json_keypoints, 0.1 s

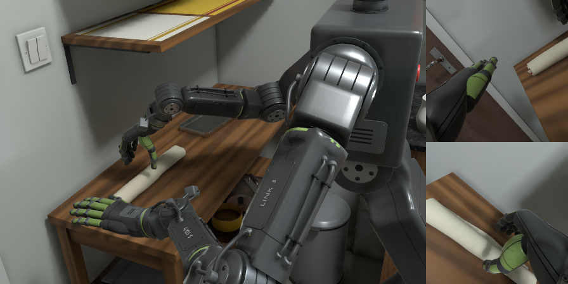R 580 -25 79, 0 -1 -100, 100 0 0, 68, tips 15 5 125, 21 88 126, 4 88 125, -12 89 122, -27 91 108. L 487 240 56, 50 -7 -86, -86 3 -50, 30, tips 55 -104 74, 27 -143 97, 4 -153 102, -18 -145 98, -40 -123 85. Base. Camera -39 849 680, 37 -81 -46, -92 -39 -5
{"right": {"points": [580.0, -23.2, 198.7, 536.1, -24.7, 78.7, 624.2, -25.0, 78.8], "thumb": [14.8, 4.9, 124.7], "index": [20.7, 88.2, 125.8], "middle": [4.2, 88.0, 125.4], "ring": [-12.3, 89.2, 121.8], "little": [-27.2, 90.6, 108.3]}, "left": {"points": [427.1, 247.8, 159.2, 465.7, 240.4, 43.2, 508.5, 238.9, 68.1], "thumb": [55.4, -103.7, 74.2], "index": [26.6, -143.4, 97.1], "middle": [4.4, -153.1, 102.0], "ring": [-17.7, -144.7, 97.9], "little": [-40.2, -122.9, 84.9]}, "base": [0.0, 0.0, 0.000]}

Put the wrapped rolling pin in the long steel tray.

{"right": {"points": [579.8, -22.8, 174.5, 536.7, -24.3, 54.4, 623.6, -24.6, 54.7], "thumb": [14.8, 7.0, 124.7], "index": [20.7, 86.8, 125.8], "middle": [4.2, 85.5, 125.4], "ring": [-12.3, 87.3, 121.8], "little": [-27.2, 87.6, 108.8]}, "left": {"points": [427.1, 247.6, 159.2, 466.0, 240.5, 43.2, 508.4, 238.9, 68.0], "thumb": [55.4, -103.7, 74.3], "index": [26.5, -143.4, 97.1], "middle": [4.2, -153.0, 102.0], "ring": [-17.7, -144.3, 98.6], "little": [-40.3, -123.0, 84.7]}, "base": [-0.1, 0.1, 0.000]}
